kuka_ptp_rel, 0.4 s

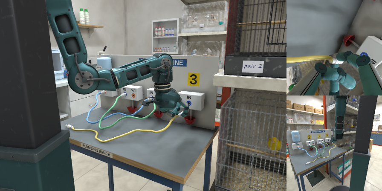R joints 59 6 99 1 -102 -23, 340 -348 962, 56 -40 -73, 59 -42 69, 23, tips 0 30 107, 12 7 151, -13 7 151. Torso joints 845. Base. Camera -443 -371 1236, 95 21 -24, 21 -98 -2

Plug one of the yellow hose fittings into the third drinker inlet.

PTP_REL {A1 -1.75, A2 7.41, A3 -8.00, A4 0.58, A5 0.40, A6 -10.97}
GRIP(19.0)
